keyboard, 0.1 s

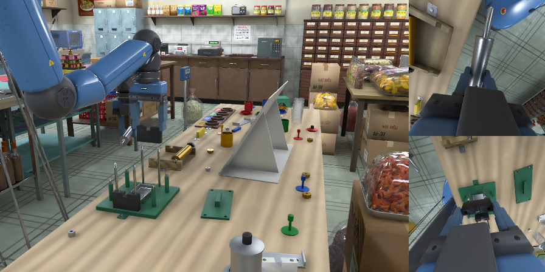R -154 255 984, 0 100 0, 96 0 -28, 71. L -269 354 1243, 0 100 1, -100 0 1, 31. Base. Camera 1273, 0 28 96, 100 -1 0

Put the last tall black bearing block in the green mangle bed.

R> a1 f4 i1 x10 L> x31
